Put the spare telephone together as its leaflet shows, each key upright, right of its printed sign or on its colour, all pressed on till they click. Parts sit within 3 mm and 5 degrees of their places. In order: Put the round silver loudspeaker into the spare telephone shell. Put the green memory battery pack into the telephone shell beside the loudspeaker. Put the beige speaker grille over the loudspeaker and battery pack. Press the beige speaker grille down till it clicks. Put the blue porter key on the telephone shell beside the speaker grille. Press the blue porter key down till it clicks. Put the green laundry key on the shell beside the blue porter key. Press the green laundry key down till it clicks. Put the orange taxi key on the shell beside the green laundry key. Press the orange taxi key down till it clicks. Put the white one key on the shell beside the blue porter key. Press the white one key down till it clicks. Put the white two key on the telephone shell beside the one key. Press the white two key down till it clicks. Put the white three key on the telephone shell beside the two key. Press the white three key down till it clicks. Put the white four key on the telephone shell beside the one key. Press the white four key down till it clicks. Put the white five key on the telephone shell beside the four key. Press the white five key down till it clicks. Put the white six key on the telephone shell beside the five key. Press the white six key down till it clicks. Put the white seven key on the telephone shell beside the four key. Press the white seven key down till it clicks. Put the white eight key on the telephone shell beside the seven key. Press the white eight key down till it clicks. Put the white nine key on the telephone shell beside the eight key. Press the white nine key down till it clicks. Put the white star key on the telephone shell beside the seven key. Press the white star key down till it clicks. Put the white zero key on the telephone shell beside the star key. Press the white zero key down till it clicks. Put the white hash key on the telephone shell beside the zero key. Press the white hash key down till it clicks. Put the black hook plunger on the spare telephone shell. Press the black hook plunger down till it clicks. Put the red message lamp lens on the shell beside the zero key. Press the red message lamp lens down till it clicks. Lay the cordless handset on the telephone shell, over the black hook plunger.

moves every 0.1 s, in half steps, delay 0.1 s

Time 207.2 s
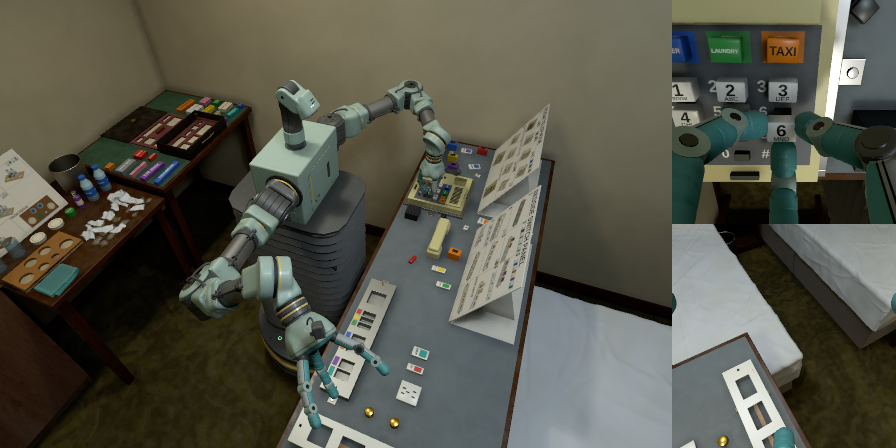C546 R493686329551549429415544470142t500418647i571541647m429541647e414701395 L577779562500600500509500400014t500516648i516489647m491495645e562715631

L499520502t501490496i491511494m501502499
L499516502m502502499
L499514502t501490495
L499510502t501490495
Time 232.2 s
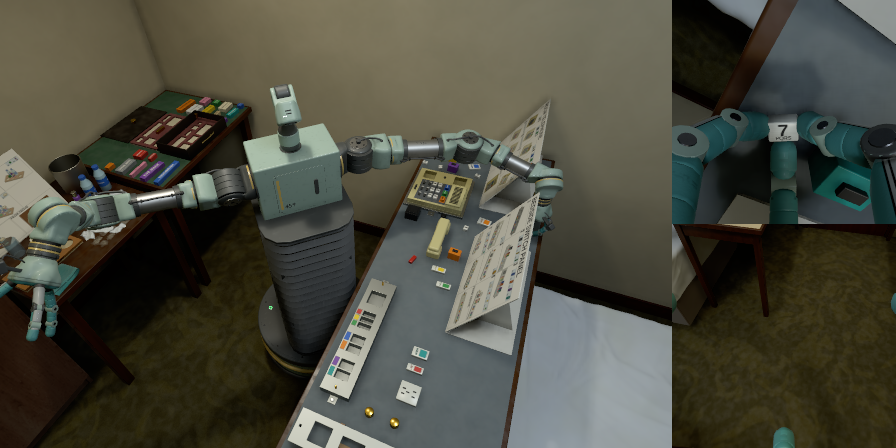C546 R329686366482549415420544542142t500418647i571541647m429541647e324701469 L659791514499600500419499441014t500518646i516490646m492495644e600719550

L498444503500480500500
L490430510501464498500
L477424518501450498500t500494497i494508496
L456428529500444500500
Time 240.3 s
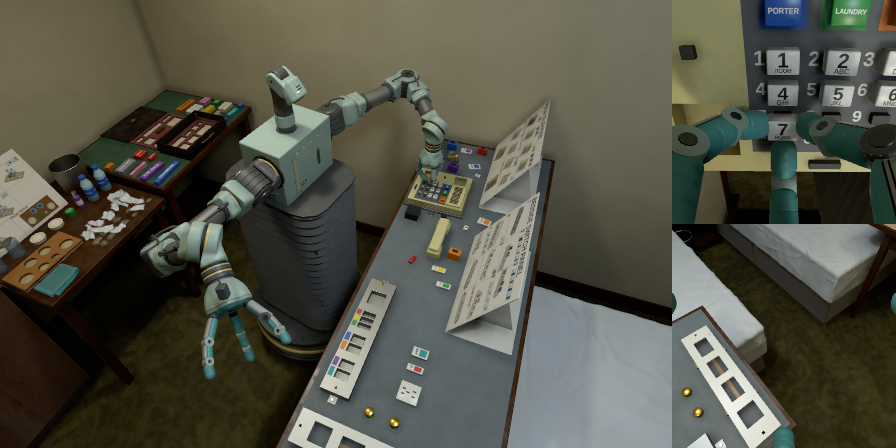C546 R449686348538549421411544485142t500418647i571541647m429541647e382701427 L579781581500600500510500401013t500517646i516491647m493496643e561712648

L499510502
L499508502
hold
hold
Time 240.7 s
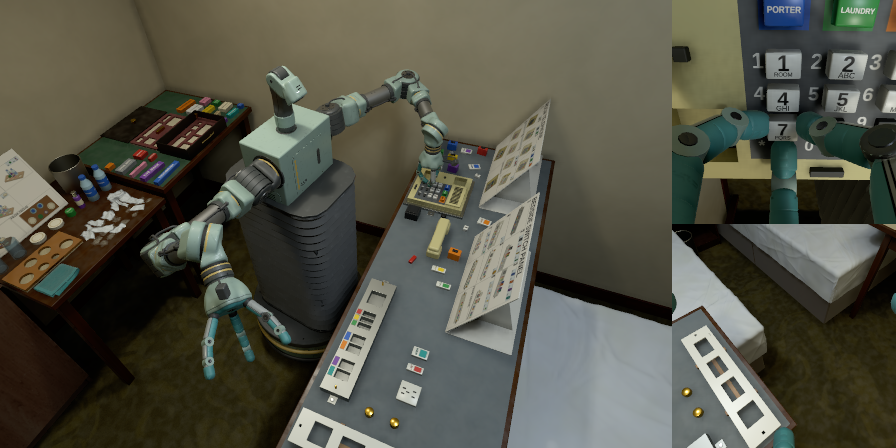C546 R449686348538549421411544485142t500418647i571541647m429541647e382701427 L579783581500600500510500401013t500517646i516491647m493496643e561713648

hold
L500498503t500496499i496505498
Lt500501500i499500500m500501500
Lt500502500i501499500m499499500
Lt500503500i503499500m497498500
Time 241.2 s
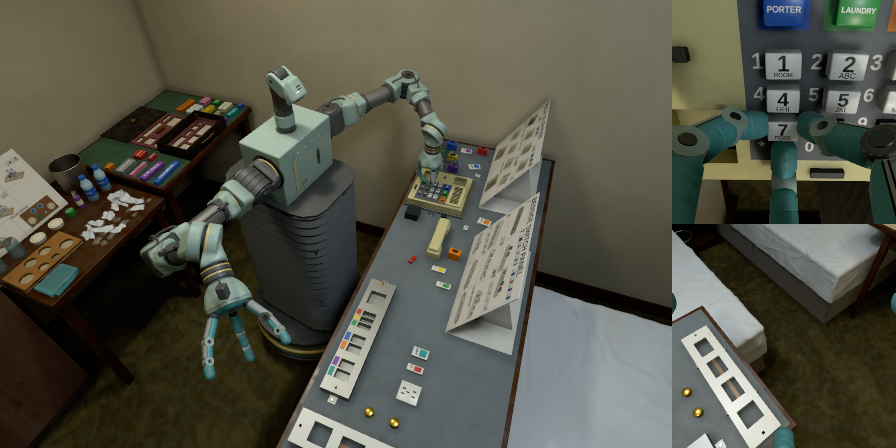C546 R449686348538549421411544485142t500418647i571541647m429541647e382701427 L579783581500600500510500401015t500518647i516490647m492496644e561713648

Lt500503500i504499500m496498500
Lm497498500
Li501500500
Lm498499501
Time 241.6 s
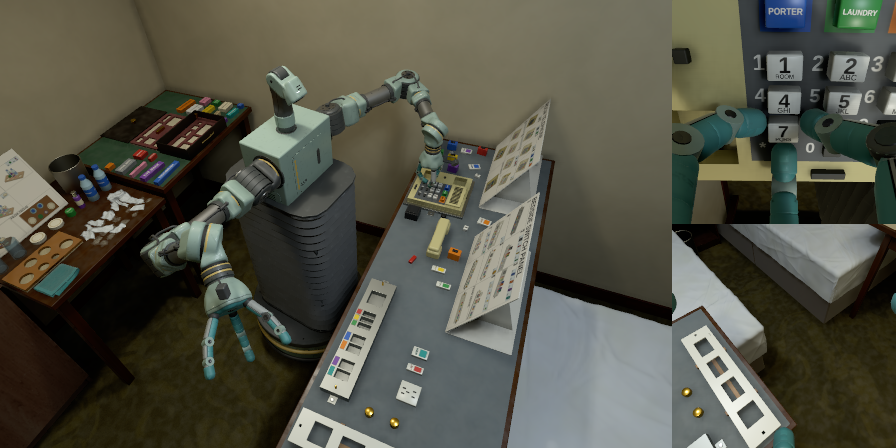C546 R449686348538549421411544485142t500418647i571541647m429541647e382701427 L580783581500600500510500401021t500522647i520489647m490494643e561713648

L499490502m498499501
L499474502
L499468502m496498501
Lm495497502
Lm495497502
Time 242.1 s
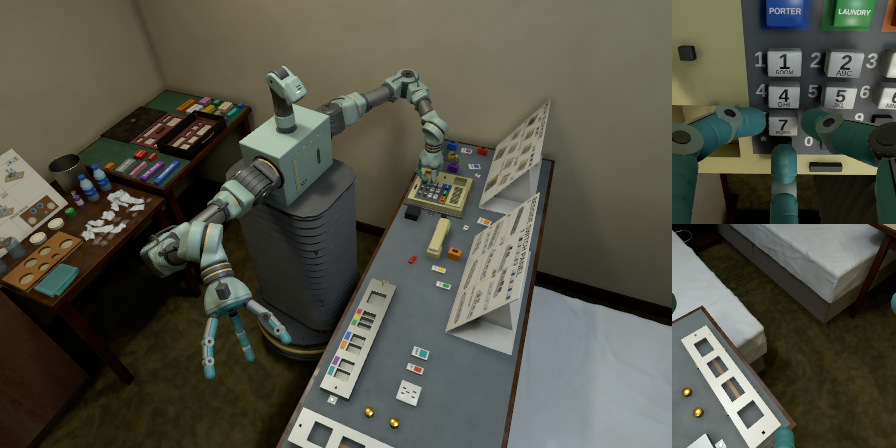C546 R449686348538549421411544485142t500418647i571541647m429541647e382701427 L579780581500600500510500401023t500522647i520489647m487492644e560712648

Lm496497502
Lt500501500m497498501
hold
Lt500496500i496502500m503502501
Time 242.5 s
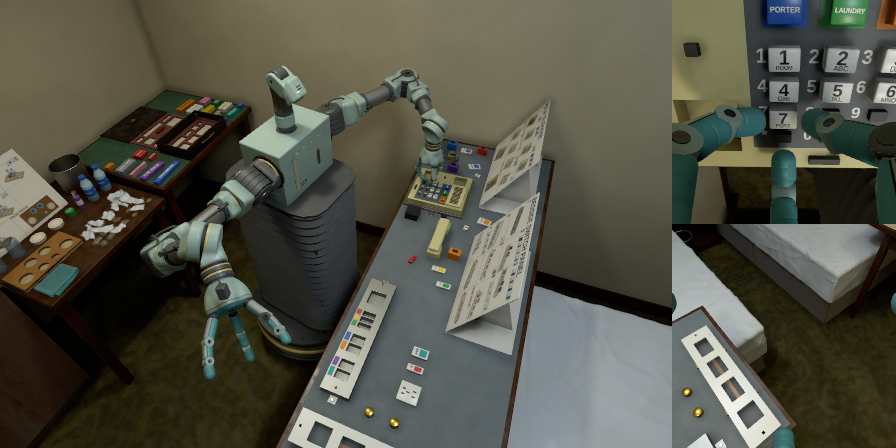C546 R449686348538549421411544485142t500418647i571541647m429541647e382701427 L579779581500600500510500401027t500522647i520489647m482489646e560712648

L502498501t500495500i495503500
L503498500t500495500i495503500
L506498499t500495500i495503500m505503500
L507496498t500495500i495503500m505503500
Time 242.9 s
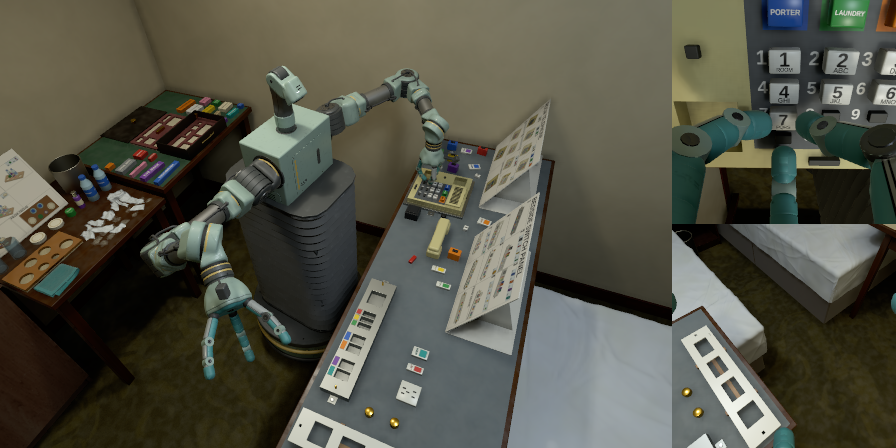C546 R449686348538549421411544485142t500418647i571541647m429541647e382701427 L580779581500600500510500401018t500517647i515491647m485491647e560712648

L508498499t500495500i495503500m505503500
Lt500495500i495503499m506503499
L504504501t500495500i495503499m506503499
L502508501t500495500i495503500m505503500
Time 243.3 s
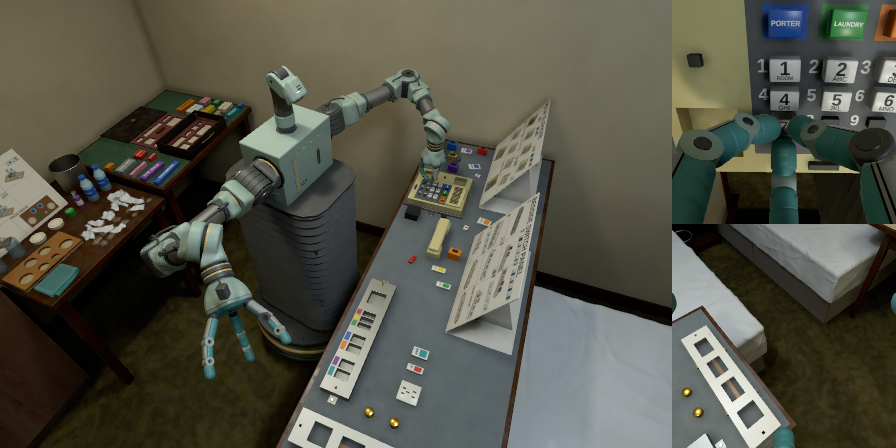C546 R449686348538549421411544485142t500418647i571541647m429541647e382701427 L581779580500600500510500401003t500510647i508495646m492495647e561712647

L502516501t500495500m504503500
L499522502t500498499i499501499m501501499
L499524502t500495498i494503497m506504497
L500518503t500492496i490506494m510506494
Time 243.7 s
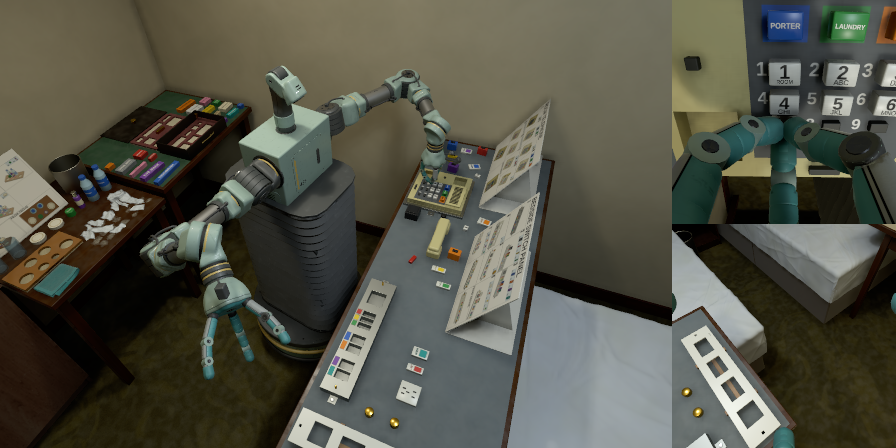C546 R449686348538549421411544485142t500418647i571541647m429541647e382701427 L581781580501600500510500401000t500508647i507495647m493495647e561712647

L500488503t500491496i488507494m512508494
L500460503
L500454503
L498462503m511507493
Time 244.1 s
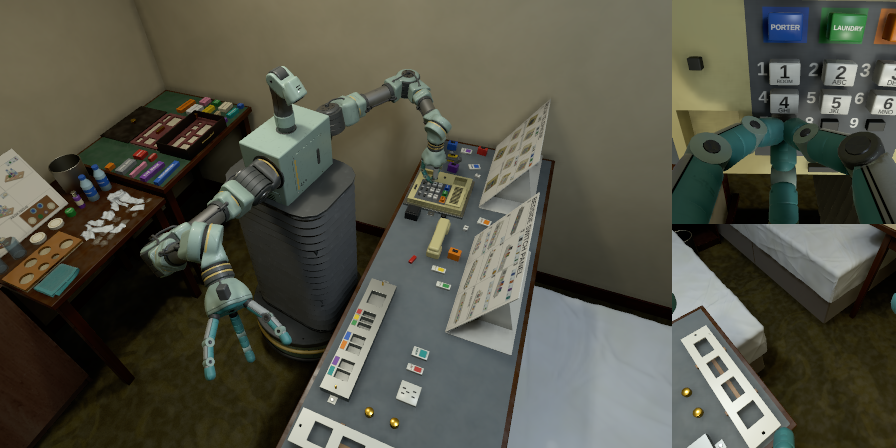C546 R450686348538549421411544485142t500418647i571541647m429541647e382700427 L582778580500600500510500401000t500507647i506496647m494496647e561712647

hold
hold
hold
hold
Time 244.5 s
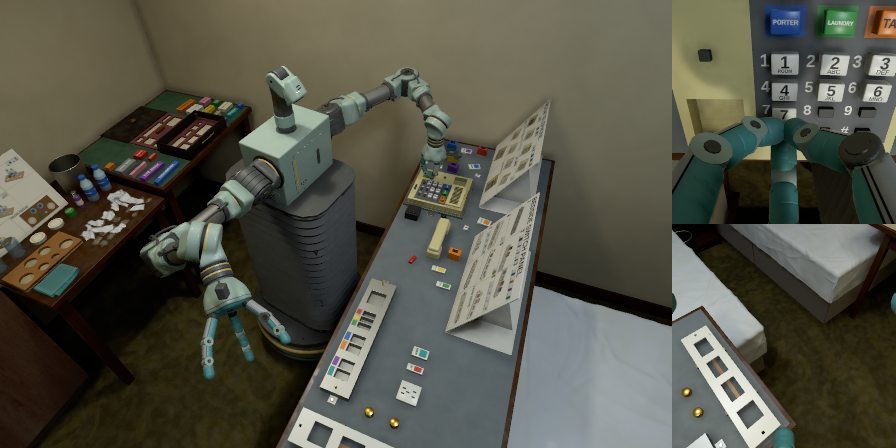C546 R449686348538549421411544485142t500418647i571541647m429541647e382701427 L581775580500600500510500401000t500507647i506497647m494497647e561711648

L524490508500474500500t500494497i493504496m508505496
L548484516502446501500t500496498i495503497m505503497
L572482521503426500500
L581488526504418501500i495503497e512492481
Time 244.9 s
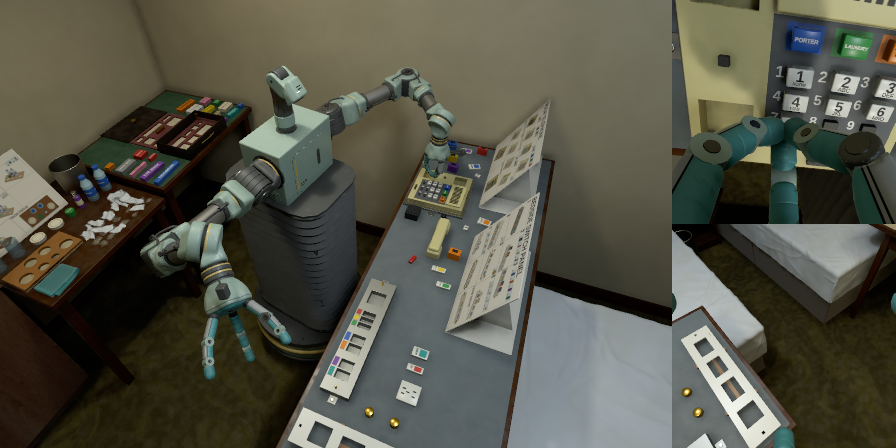C546 R449686348538549421411544485142t500418647i571541647m429541647e382701427 L587773582500600501533501405000t500507647i507496647m494496647e561710647

L586492525504418498500i495503497e514494478
L585494527504416498500e517492470
L584498525505416496500
L584498525505416496500t500496498
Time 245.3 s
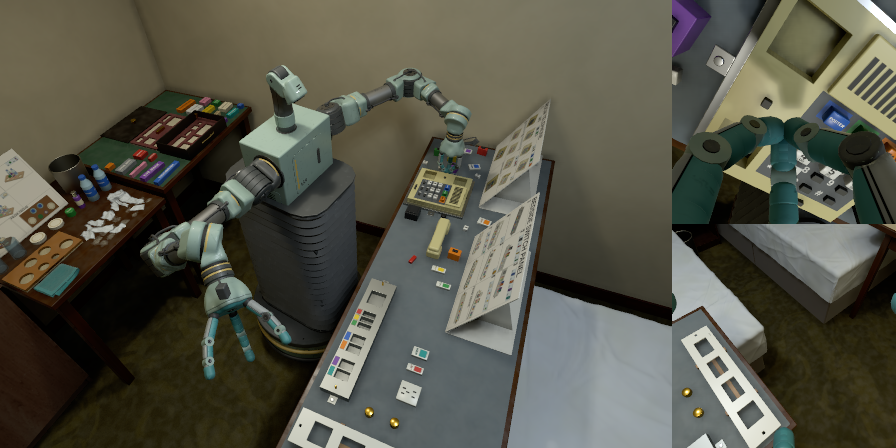C546 R449686348538549421411544485142t500418647i571541647m429541647e382700427 L600773586499600503568503427000t500507647i507496647m494496647e563709644

L584498525504418495500m505503497
L584498525504418495500
L582500527505418494500
L584502525505416494500
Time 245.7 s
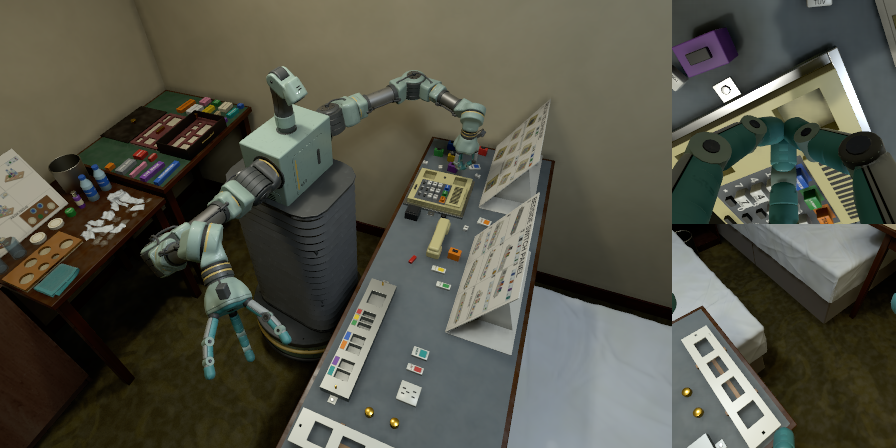C546 R449686348538549421411544485142t500418647i571541647m429541647e382701427 L614773590499600505594502466000t500507647i507496647m494496647e566709639

L584506525505416494500
L584512525505418494500
L575524524505418494500
L564534521505422494500
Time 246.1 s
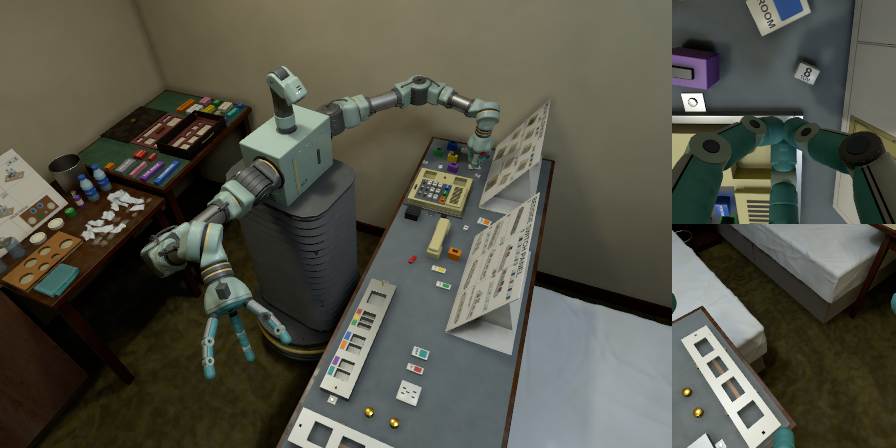C546 R449686348538549421411544485142t500418647i571541647m429541647e382701427 L630775594499600507598500519000t500507647i507496647m494496647e571711628

L540530513504444495500
L520516507
Li496503497
Lm505502497
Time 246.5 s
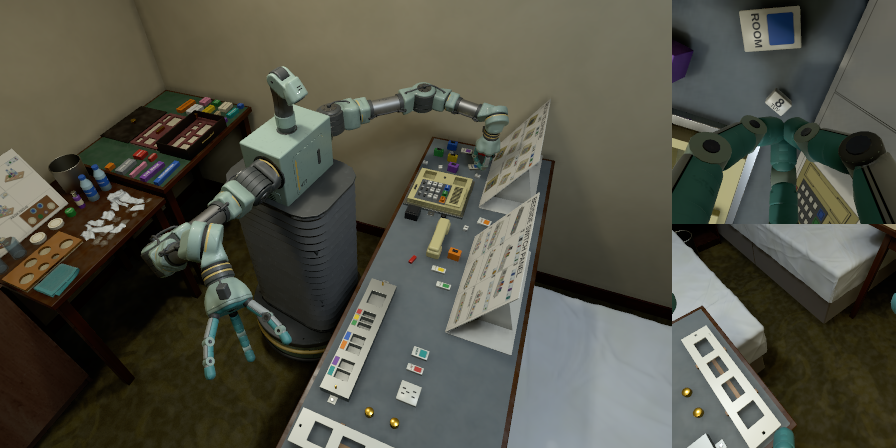C546 R449686348538549421411544485142t500418647i571541647m429541647e382701427 L635779595498600508591498542000t500507647i507496647m494496647e573714623

hold
L499498502501500498500
hold
hold
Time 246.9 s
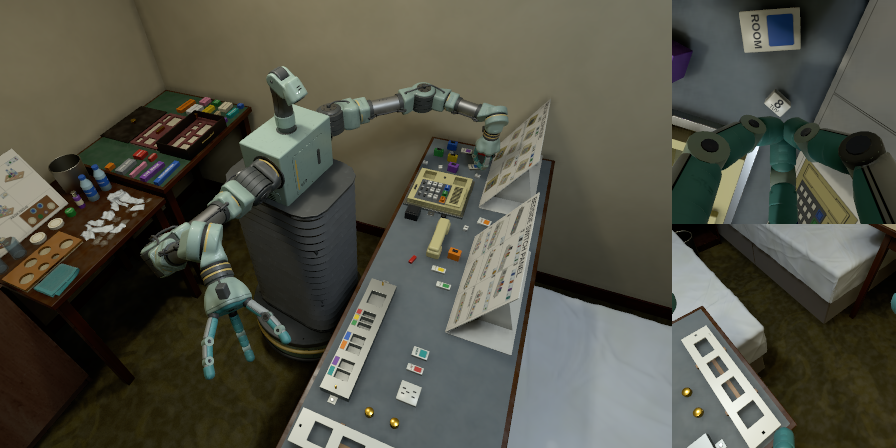C546 R449686348538549421411544485142t500418647i571541647m429541647e382701427 L635779596499600509591497542000t500507647i507496647m494496647e573714623

hold
L499522502
L500544500
L498554499
L498546499i495503497
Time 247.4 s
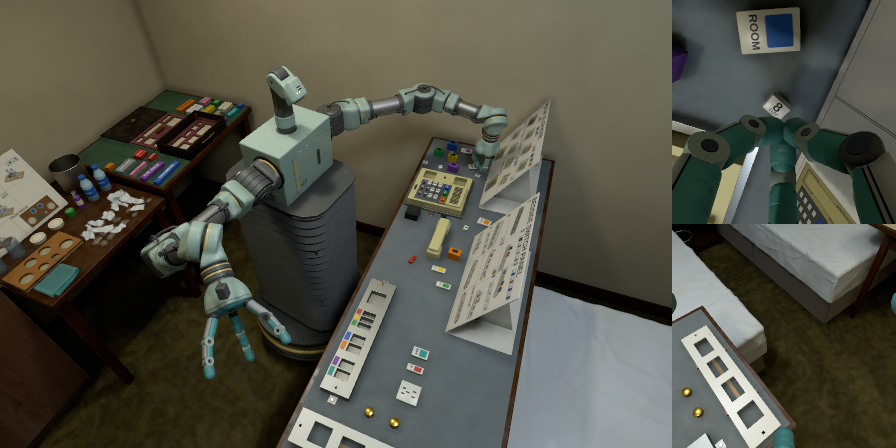C546 R449686348538549421411544485142t500418647i571541647m429541647e382701427 L635782596499600509591497542000t500507647i507496647m494496647e573716622

L497530500498500499500
L495516504
L484506515
L471502528t500497498
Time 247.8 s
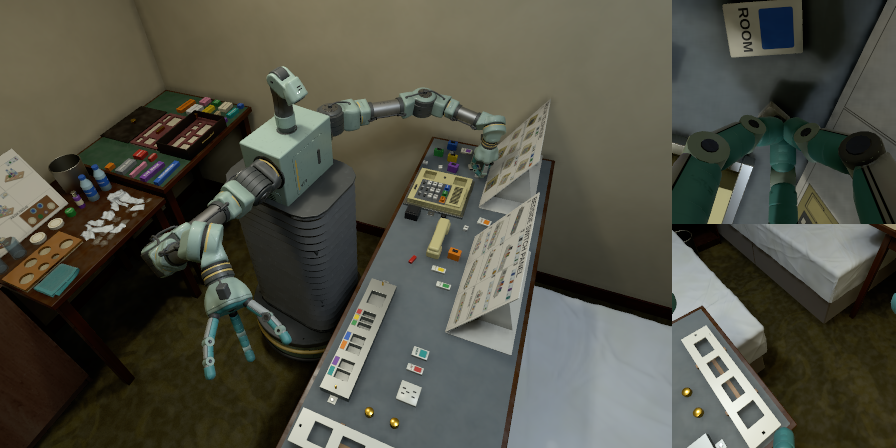C546 R449686348538549421411544485142t500418647i571541647m429541647e382701427 L635788595500600509591497542000t500507647i507496647m494496647e573719622

L460502540
L455502543
L453502545
L455502543
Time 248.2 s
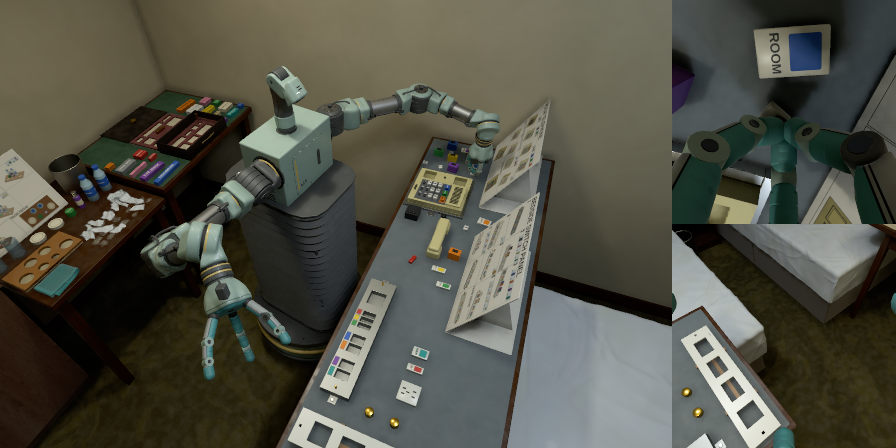C546 R449686348538549421411544485142t500418647i571541647m429541647e382701427 L630788600500600508591496542000t500508647i507497647m494497646e570718631

L468498533
L480492520
L491482508
L498474503
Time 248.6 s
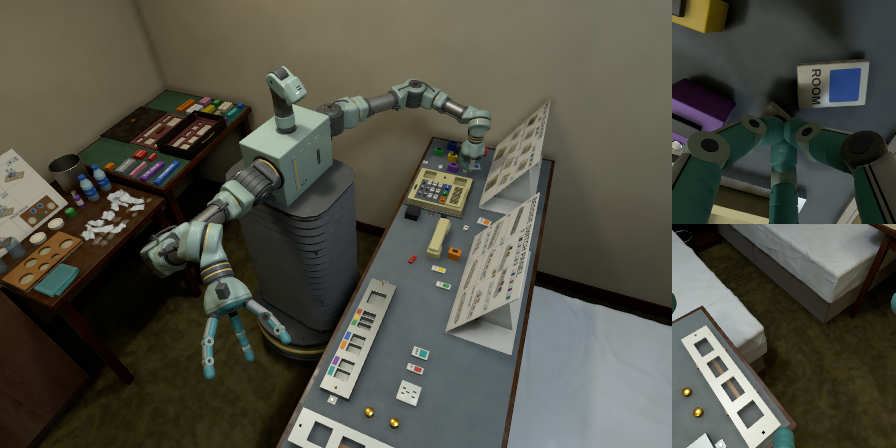C546 R449686348538549421411544485142t500418647i571541647m429541647e382701427 L624788605500600509591496542000t500508647i507497647m494496647e566718639

L499476502
hold
hold
hold
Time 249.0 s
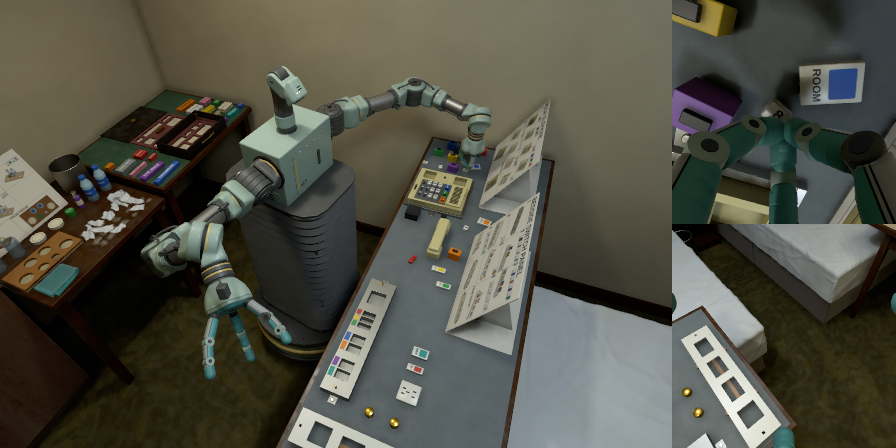C546 R449686348538549421411544485142t500418647i571541647m429541647e382701427 L624785605500600509591497542000t500508647i507497647m494496647e566717639

hold
L497466500499512502500t500499498i498502498m503501498
L497438500496528502500t500506499i505498499m495497499
L494424501493552502500t500515500i512493500m487492500
L490436503492572504500t500516501i514492501m485490501
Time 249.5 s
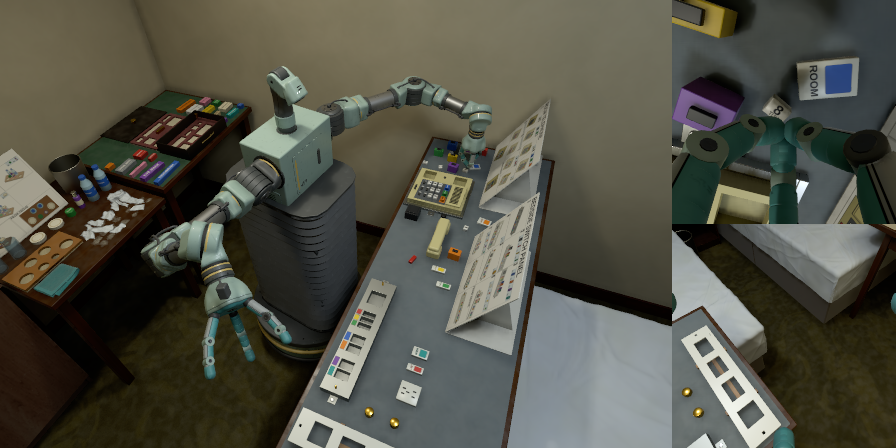C546 R449686348538549421411544485142t500418647i571541647m429541647e382701427 L624781605500600508593497537001t500509646i508496646m493496646e566715640

L488472503489584504500i511493501m488493501
L488510503490588503500t500504500
L490548503492576501500m498499500
L493564502494560501500i500499500
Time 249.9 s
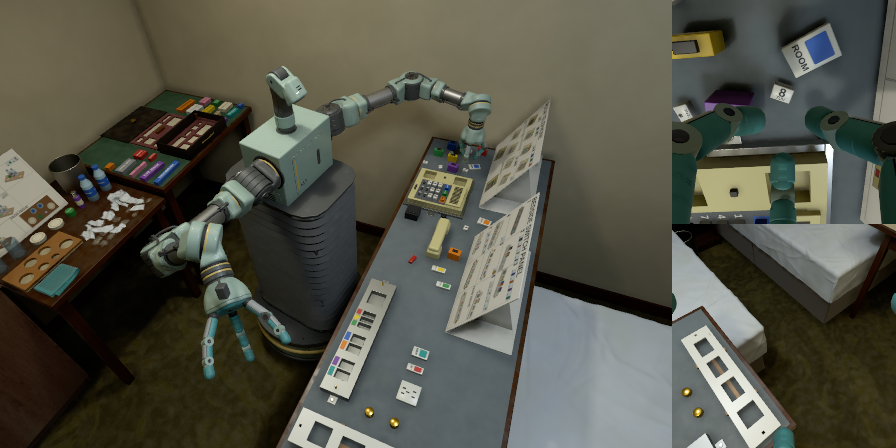C546 R449686348538549421411544485142t500418647i571541647m429541647e382701427 L623775605500600502599500489033t500525647i521488647m479487647e564713643

L496552502496536502500m500501500
L497528500497518500500i499500500
hold
hold
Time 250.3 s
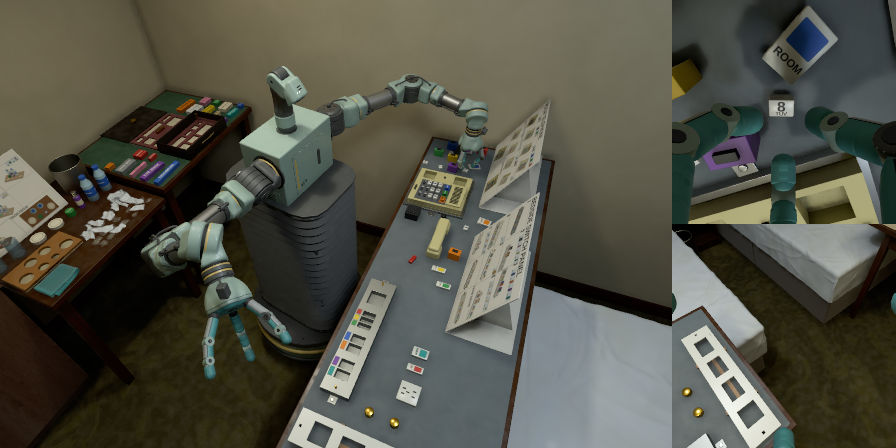C546 R449686348538549421411544485142t500418647i571541647m429541647e382701427 L622784605500600500595500468033t500524647i521488647m479488647e564716644

hold
L498516503
L496532505
L496540505
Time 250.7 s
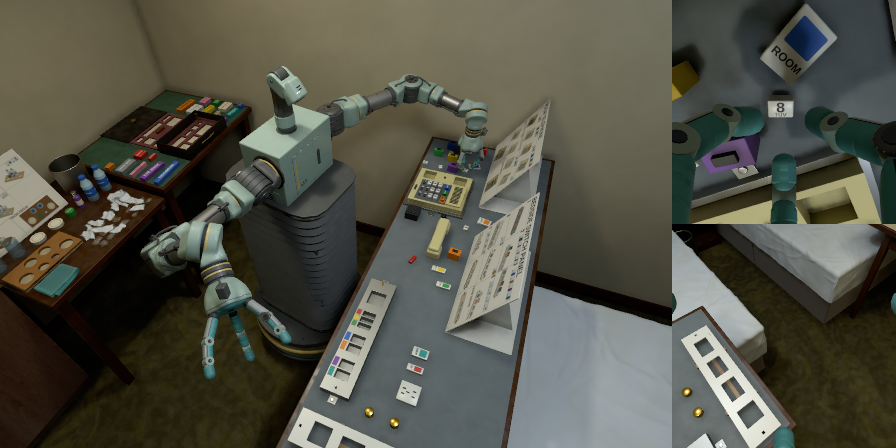C546 R449686348538549421411544485142t500418647i571541647m429541647e382701427 L622785605500600500595500468032t500524647i521488647m479488647e563717644

L498534503
L499522502
L499512502
hold
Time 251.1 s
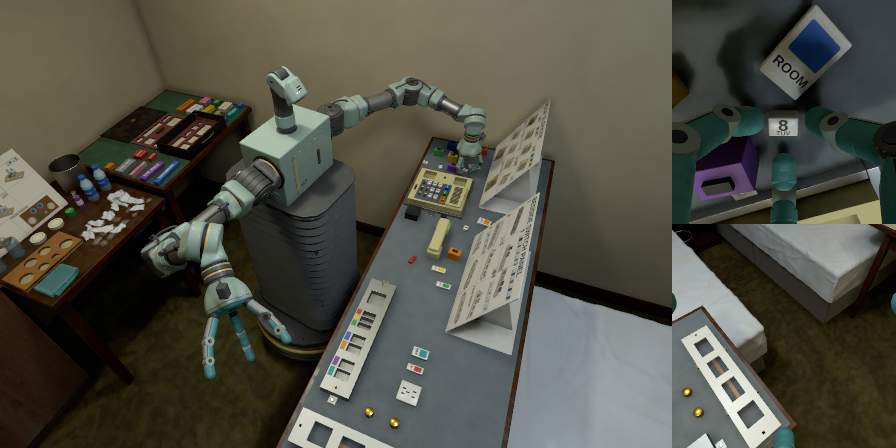C546 R449686348538549421411544485142t500418647i571541647m429541647e382701427 L622791606500600500595500468032t500524647i521488647m479488647e564719643

L499502502
hold
hold
Lt500496500i496502500m504502500
Lt500488500i490506500m511506500
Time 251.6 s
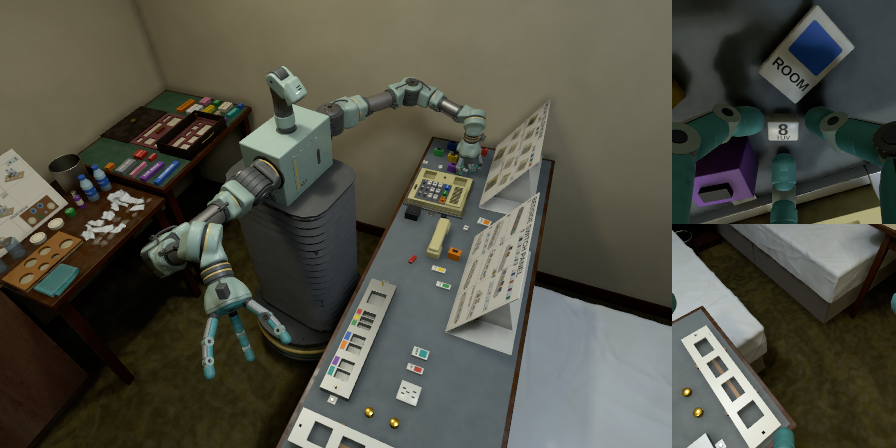C546 R449686348538549421411544485142t500418647i571541647m429541647e382701427 L622791606500600500595500468031t500524647i520488647m479488647e564719643

Lt500488500i490506500
Lt500496499i497502499m504502499
Lt500499497i496504496m502501497
Lt500495496i492506494m504503496
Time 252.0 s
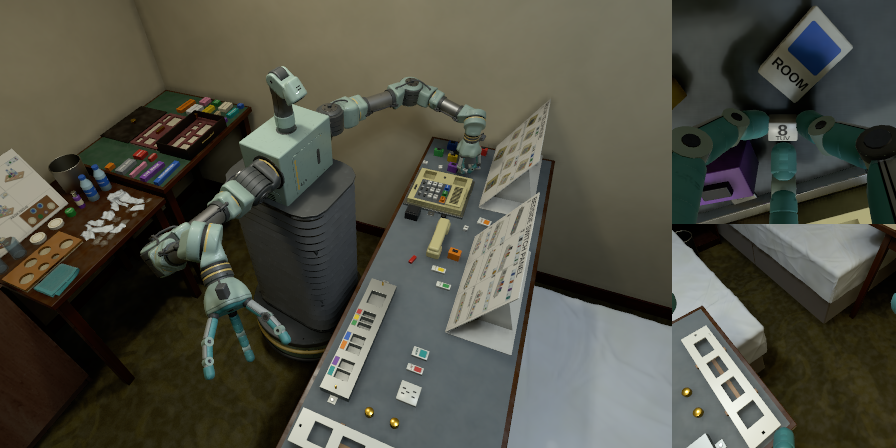C546 R449686348538549421411544485142t500418647i571541647m429541647e382701427 L622791606500600500595500468018t500518647i516490648m487492646e564719643

Lt500494496m505503496
Lt500492497i492507496m505503497
Li494508497
Lm502501500
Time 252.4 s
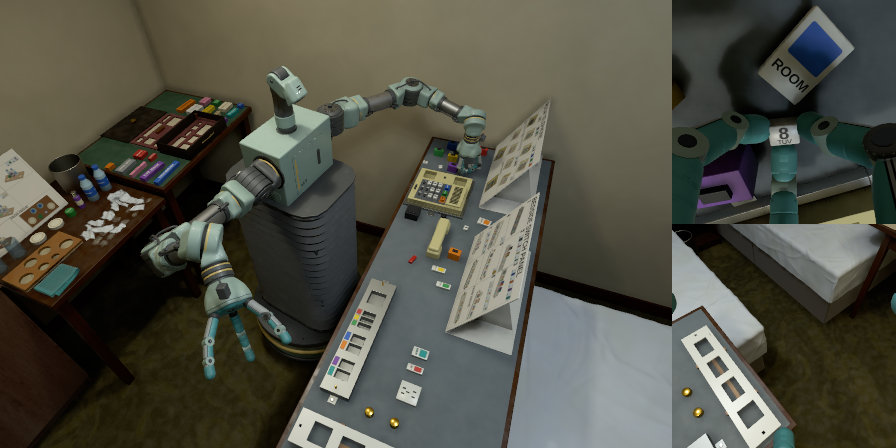C546 R449686348538549421411544485142t500418647i571541647m429541647e382701427 L622791606500600500595500468014t500518646i514489646m491495643e564719643

hold
hold
L497486500t500493497i494509496m502501499
L497470500
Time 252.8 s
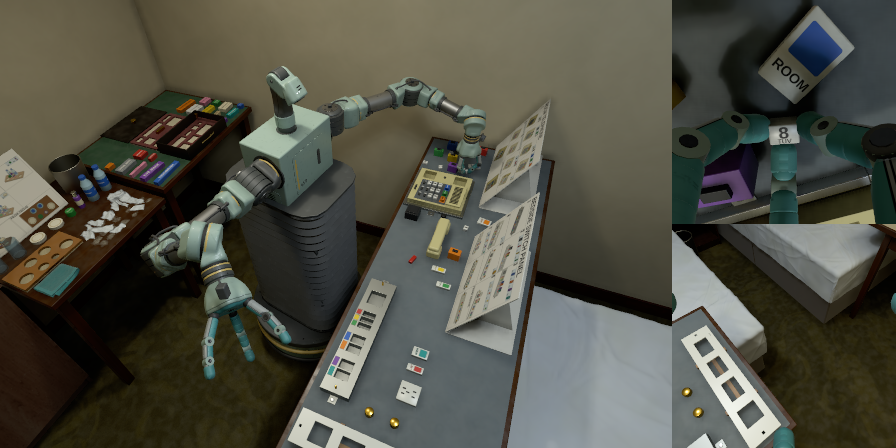C546 R449686348538549421411544485142t500418647i571541647m429541647e382701427 L622791606500600500595500468014t500518646i514490646m491495643e564719643

L497436500500502500500i495510496
L492408497500510500500
L462404474500532500500
L426418449500558500500e484462521
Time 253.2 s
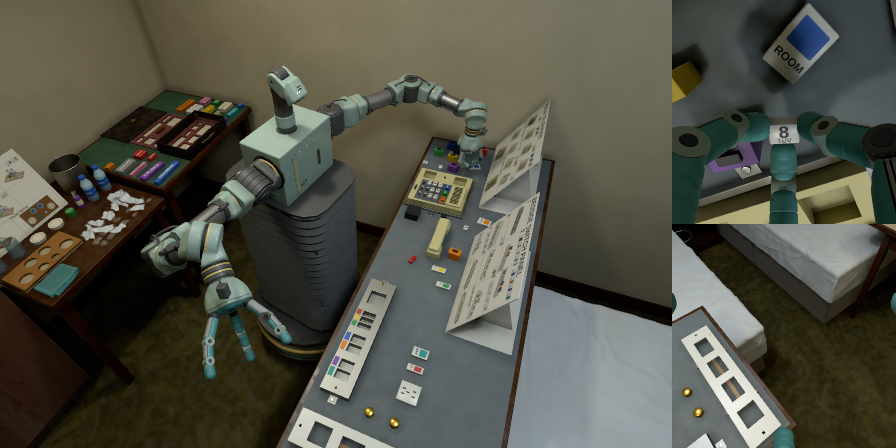C546 R449686348538549421411544485142t500418647i571541647m429541647e382701427 L621781605500600500594500465014t500518646i515490646m492495643e563716644

L393446427500576500500
L377468414500582500500
L372486411500586500500
L370496410500586503500
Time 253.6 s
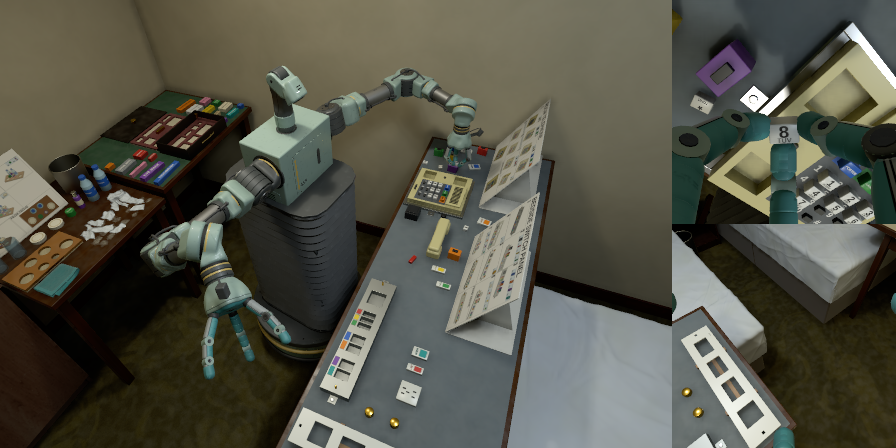C546 R449686348538549421411544485142t500418647i571541647m429541647e382701427 L602772592501600500568499427014t500518646i515490646m492495643e560711648

L372504411500586503500
L375512413500582503500
L393528427499574502500i495510496m501501499
L417540445499564502500
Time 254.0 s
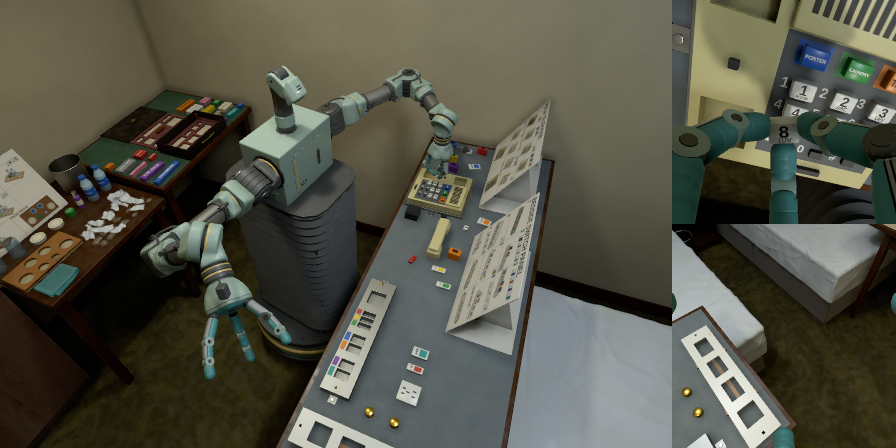C546 R449686348538549421411544485142t500418647i571541647m429541647e382701427 L582774577501600501527500404014t500518646i515490646m492495643e563711644

L447536467499542502500
L474522485499522502500
hold
hold
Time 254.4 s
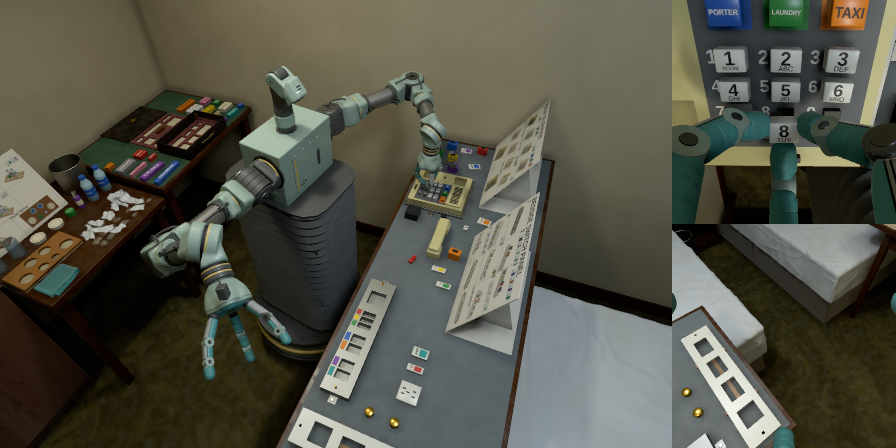C546 R449686348538549421411544485142t500418647i571541647m429541647e382701427 L576779573500600501509501400014t500518646i515491646m492495643e564712642

hold
hold
L500506503
L500514503
L500518503500502500500
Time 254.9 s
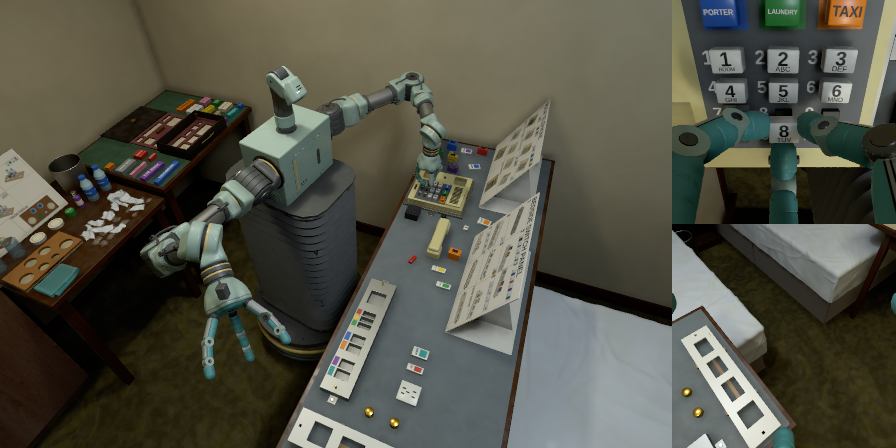C546 R449686348538549421411544485142t500418647i571541647m429541647e382701427 L576780573500600500509500400014t500518646i515491646m492495643e565712642

L499516502
L499514502
L499512502
hold
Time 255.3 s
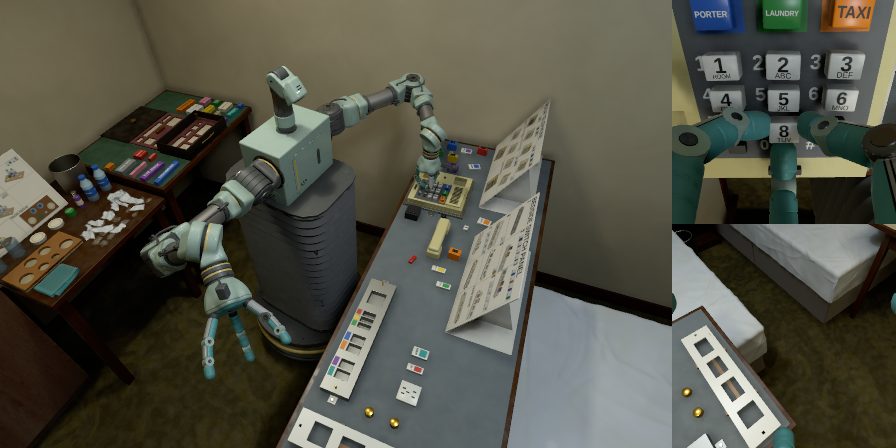C546 R449686348538549421411544485142t500418647i571541647m429541647e382701427 L576783573500600500508500400014t500518646i515491646m492495643e565714641

hold
hold
Lt500497499i497505498m500501500
Lt500501500i499500500m500500501
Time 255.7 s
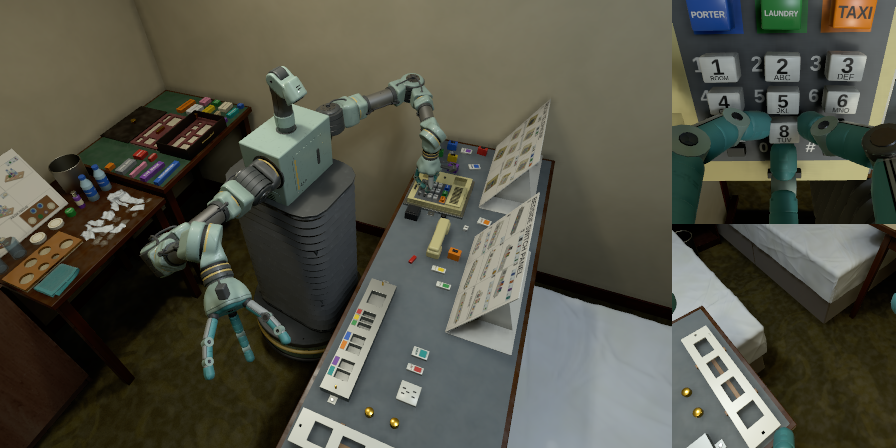C546 R449686348538549421411544485142t500418647i571541647m429541647e382701427 L576783573500600500508500400014t500518646i515491646m492495643e565714641

Lt500501500i501499500m499499500
Lt500502500i503498500m498498500
Lt500502500m497498500
hold
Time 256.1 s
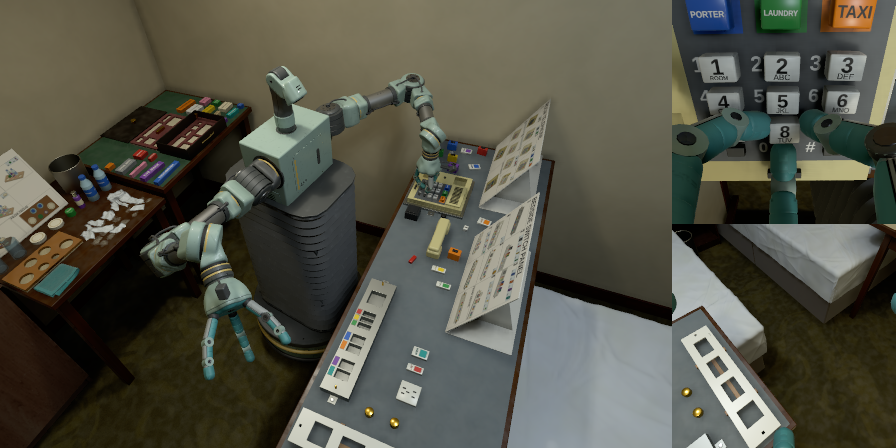C546 R449686348538549421411544485142t500418647i571541647m429541647e382701427 L576783573500600500508500400018t500521647i516491645m490494643e565714641

L500498503t500501499i504498501
hold
L500490503i505497502
L500476503i506497502
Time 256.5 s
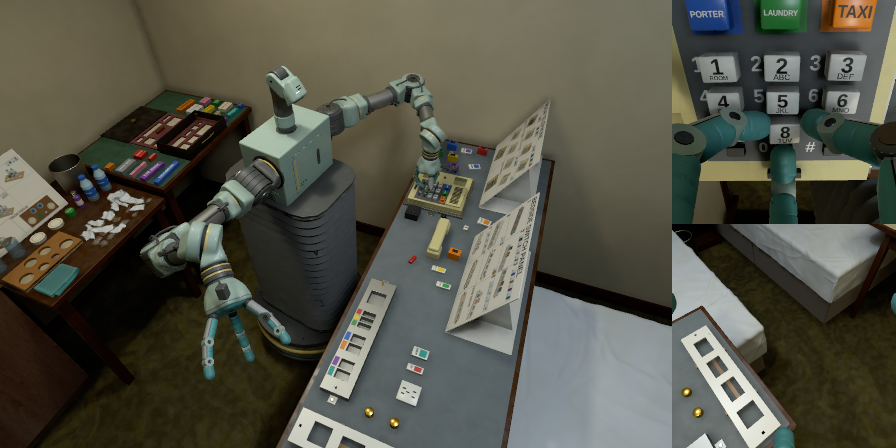C546 R449686348538549421411544485142t500418647i571541647m429541647e382701427 L576783573500600500508500400020t500522646i517490645m489493643e565714641

L500470503
L499476502i503498501
Lt500500501i500499500m496498501
Li498500500m494497502
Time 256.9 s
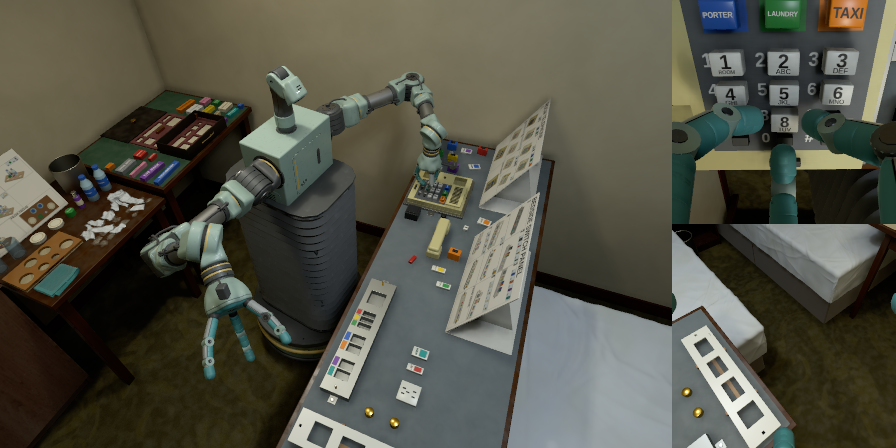C546 R449686348538549421411544485142t500418647i571541647m429541647e382701427 L576779573500600500508500400024t500522646i521488647m488493643e565713642

Lm494497503
Lt500501500i499501500m495498502
Lt500496500i496503500m501501501
L500498503t500495500i495503500m503502501
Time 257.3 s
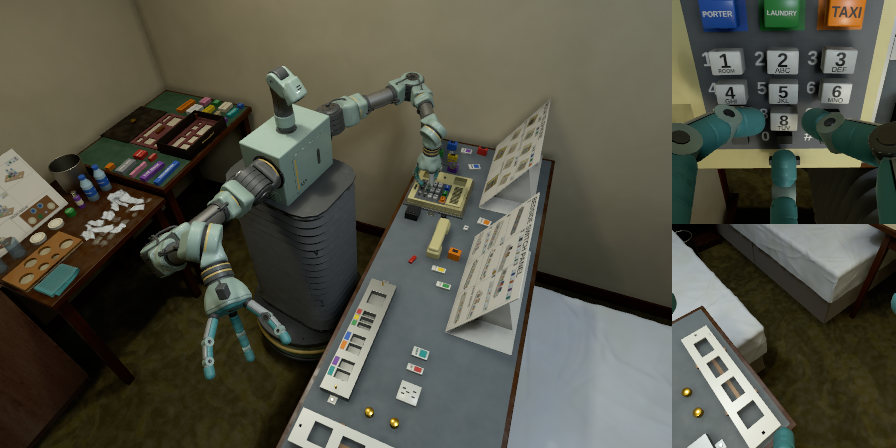C546 R449686348538549421411544485142t500418647i571541647m429541647e382701427 L576779573500600500508500400028t500522647i520488647m482490646e565712642

L502498501t500495500i495503500
L504498501t500495500i495503500m504502500
L504498498t500495500i495503500m505503500
L504498498t500495500i495503500m505503500
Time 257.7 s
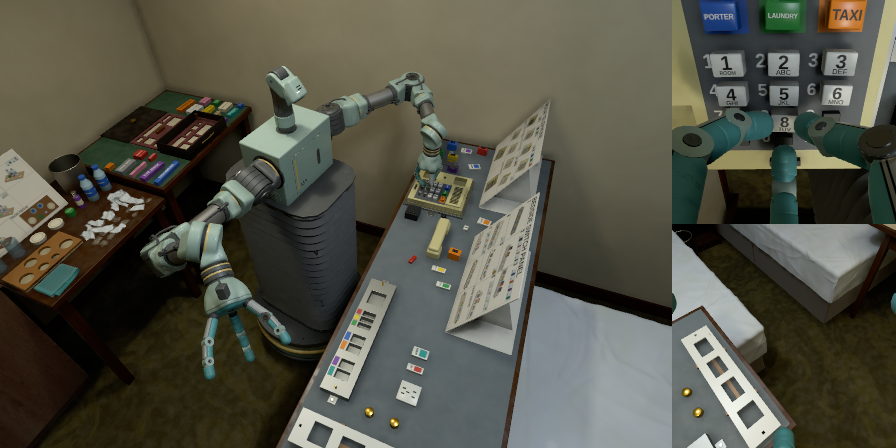C546 R449686348538549421411544485142t500418647i571541647m429541647e382701427 L577779573500600500508500400014t500515647i513492647m487492647e565712641

L504498498t500495500i495503500m505503500
Lt500495500i495503500m505503500
Lt500495500i495503499m505503499
L500502503t500495500i494503499m505503499
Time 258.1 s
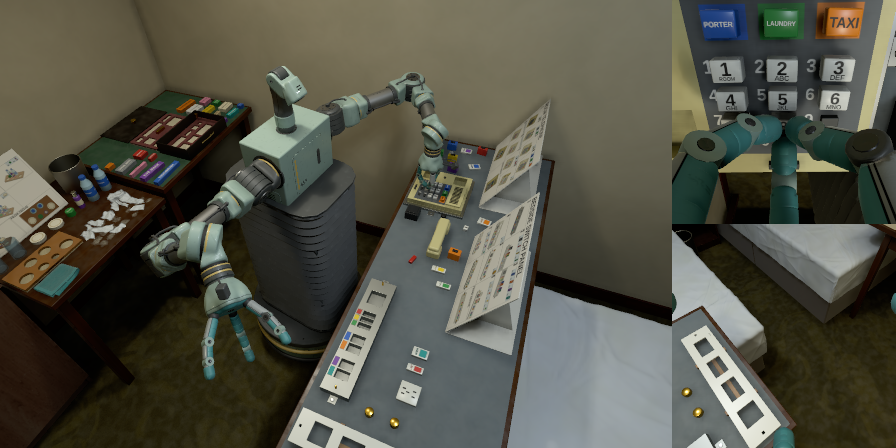C546 R449686348538549421411544485142t500418647i571541647m429541647e382701427 L577779572500600500508500400001t500509647i508496647m492496647e565712641

L500508503t500499500i497501499m502501499
L500518503t500496498i494504497m506503497
L499522502t500495498i494504497m507504497
L499522502t500494497i492505496m508505496
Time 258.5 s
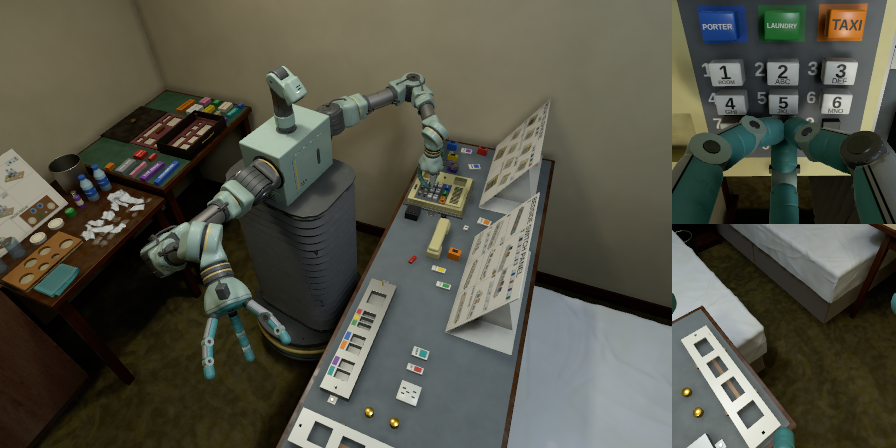C546 R449686348538549421411544485142t500418647i571541647m429541647e382701427 L578780572500600500508500400000t500508647i506496647m493496647e565713641

L499516502t500491495i488507493m512507493
L500488503
L499460502t500492496e499480502
L499454502e498476503
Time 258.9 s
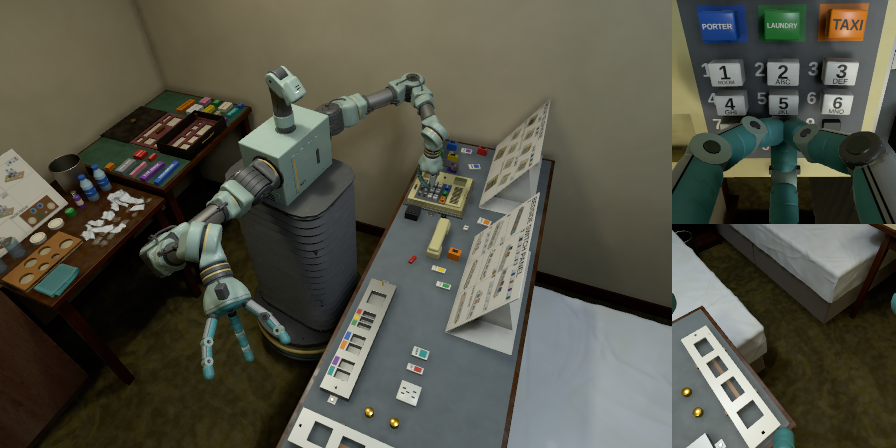C546 R449686348538549421411544485142t500418647i571541647m429541647e382700427 L578779572500600501508501400000t500507646i506496647m494496647e565712640

L498462503
hold
L498492503
hold
